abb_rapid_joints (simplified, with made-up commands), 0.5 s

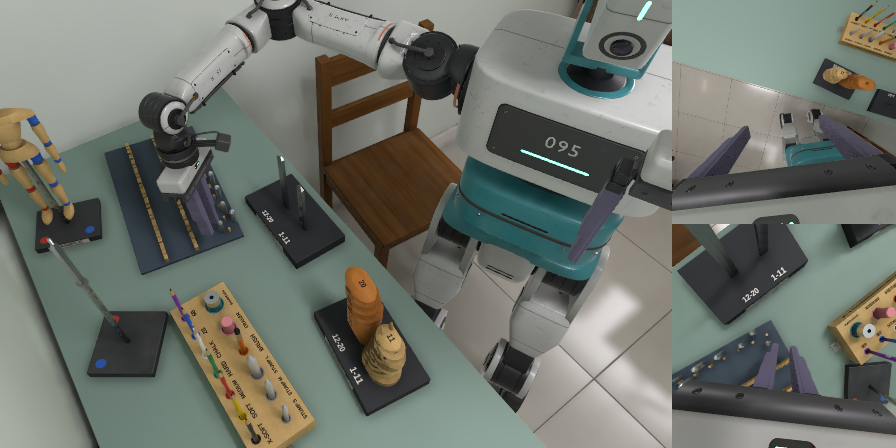R joints 55 94 -64 91 -78 79 -114, 361 -544 73, 5 16 -99, 94 33 11, 21. L joints 152 28 -111 93 143 -100 59, 349 128 417, 0 0 -100, 0 -100 0, 128. Torso joints 357. Base. Camera 761 -12 884, -52 -31 -80, -51 86 0
T_ROB_R: MoveAbsJ [55.5,94.2,-64.1,91.0,-78.1,78.9,-114.5], v10, fine, tool0;
T_ROB_R: g_MoveTo 20.8;
T_ROB_L: MoveAbsJ [152.1,28.5,-111.5,93.1,143.2,-100.3,58.9], v10, fine, tool0;
T_ROB_L: g_MoveTo 128.0;
Set_torso [357.5];
Set_base [0.0,0.0,0.0];

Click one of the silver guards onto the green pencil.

T_ROB_R: MoveAbsJ [54.1,97.7,-64.0,101.2,-87.4,79.6,-112.6], v100, fine, tool0;
